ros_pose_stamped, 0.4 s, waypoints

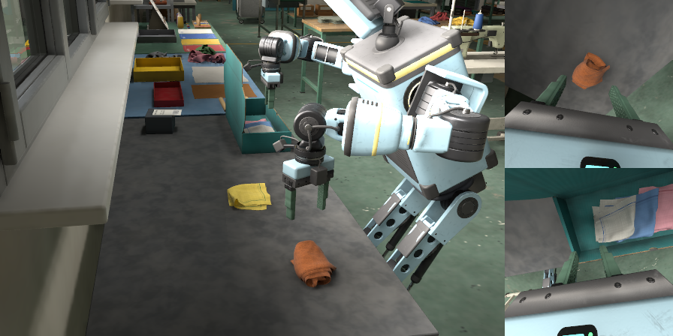R 397 -339 176, 1 0 -100, 1 -100 0, 40. L 483 464 161, 0 1 -100, -92 -40 0, 80. Base. Camera 801 1470 710, -17 -90 -40, -98 18 2
right_pose: {position: {x: 0.3974, y: -0.3393, z: 0.1757}, orientation: {x: 1.000, y: 0.006, z: 0.004, w: 0.001}}
right_gripper: {position: 0.0402}
left_pose: {position: {x: 0.4827, y: 0.4635, z: 0.1607}, orientation: {x: -0.837, y: 0.548, z: 0.003, w: 0.003}}
left_gripper: {position: 0.0797}
base: {forward: 0.0000, left: 0.0000, turn_left: 0.000}

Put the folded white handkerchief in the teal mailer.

right_pose: {position: {x: 0.3860, y: -0.3562, z: 0.1457}, orientation: {x: 0.971, y: 0.240, z: 0.004, w: -0.001}}
left_pose: {position: {x: 0.4827, y: 0.4634, z: 0.1607}, orientation: {x: -0.837, y: 0.548, z: 0.003, w: 0.003}}
base: {forward: 0.0000, left: 0.0002, turn_left: 0.000}
